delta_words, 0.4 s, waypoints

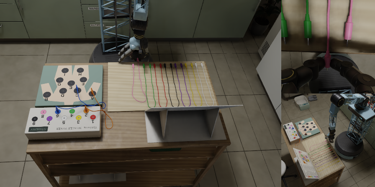R 47 1162 1164, -1 100 -2, -100 -1 -6, 7, tips 0 -17 176, 30 115 164, 0 13 178, -30 116 164. Base. Camera 1970, 5 80 60, 100 -6 0

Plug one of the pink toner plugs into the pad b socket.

R down 14 away 25 tipnear 9 cw 3 tipleft 1 close 7t500509497i500487508m500488495r500487509 B500500500
